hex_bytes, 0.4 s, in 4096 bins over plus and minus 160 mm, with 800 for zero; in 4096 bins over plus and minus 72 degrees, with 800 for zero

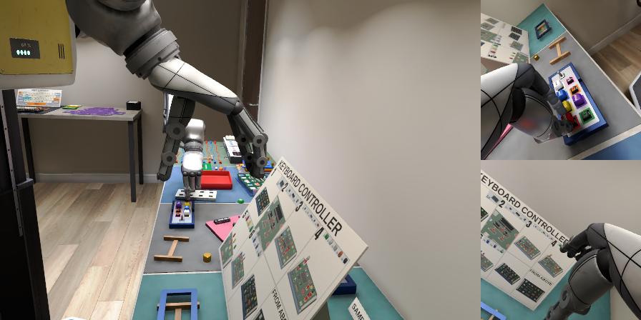R -34 137 424, 5 100 1, 98 -5 19, 104, tips 9 -10 133, 25 112 135, 7 113 135, -11 113 131. L -153 431 1014, -1 100 -3, -17 3 98, 2, tips 16 -38 135, 18 -64 135, 7 -47 73, -11 -45 65. Base. Camera 480, 2 28 96, 100 -6 0

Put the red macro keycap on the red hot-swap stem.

8008008008008008000008008008008008008008008008008008008008027FA84E800800800FFF800800800800800800800800800800800800800800800
